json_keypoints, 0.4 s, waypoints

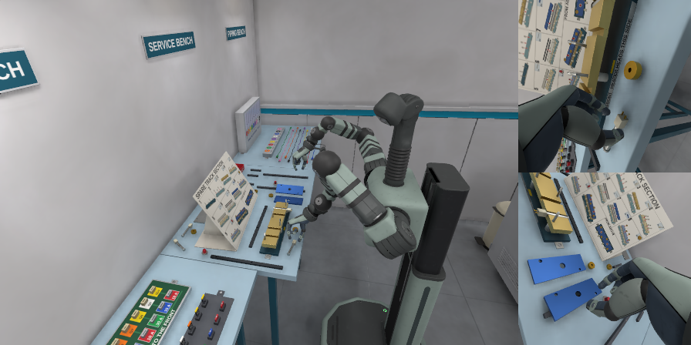R 429 -368 150, 0 0 -100, 90 44 0, 12, tips 13 22 105, 13 57 105, 5 37 62, -8 34 55. L 396 31 29, 7 39 -92, -98 18 0, 16, tips 13 -19 105, 13 -59 105, 5 -36 62, -9 -34 56. Base. Camera 268 927 842, 25 -84 -48, -97 -25 -6
{"right": {"points": [428.6, -368.2, 270.0, 414.2, -375.1, 150.0, 443.3, -361.0, 150.1], "thumb": [12.8, 21.7, 104.6], "index": [12.9, 56.8, 105.3], "middle": [5.3, 36.5, 62.1], "ring": [-8.3, 33.6, 55.2]}, "left": {"points": [387.4, -15.3, 139.4, 377.9, 34.7, 29.3, 413.3, 28.2, 29.2], "thumb": [12.9, -19.2, 104.7], "index": [12.9, -59.3, 105.3], "middle": [5.2, -36.4, 62.3], "ring": [-8.6, -33.9, 55.7]}, "base": [0.0, 0.0, 0.000]}

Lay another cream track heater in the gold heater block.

{"right": {"points": [428.4, -368.1, 270.4, 414.4, -375.1, 150.4, 443.1, -361.1, 150.4], "thumb": [13.0, 21.3, 104.6], "index": [12.8, 57.0, 105.3], "middle": [5.2, 36.4, 61.9], "ring": [-8.3, 33.8, 54.7]}, "left": {"points": [386.6, -13.2, 123.3, 377.9, 36.2, 12.7, 413.5, 29.4, 12.8], "thumb": [13.1, -18.9, 104.9], "index": [12.8, -59.3, 105.3], "middle": [5.2, -37.0, 62.2], "ring": [-8.6, -33.9, 55.9]}, "base": [0.2, -0.1, 0.000]}
